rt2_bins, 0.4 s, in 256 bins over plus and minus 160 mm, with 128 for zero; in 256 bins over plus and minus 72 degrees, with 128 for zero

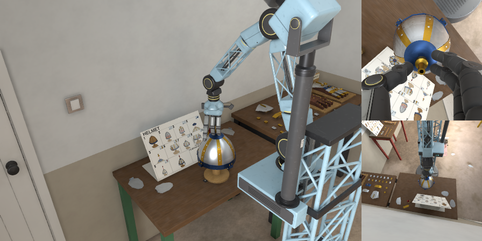R 538 48 316, -1 0 -100, -65 76 0, 34, tips 0 -30 176, 30 27 178, 0 27 178, -30 125 157. Base. Camera -583 1009 1200, 73 -48 -49, -58 -81 -6

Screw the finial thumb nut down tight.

0 124 131 128 128 127 182 198 128 128 128 128 128 128 128 128 128 128 128 128 128 128 128
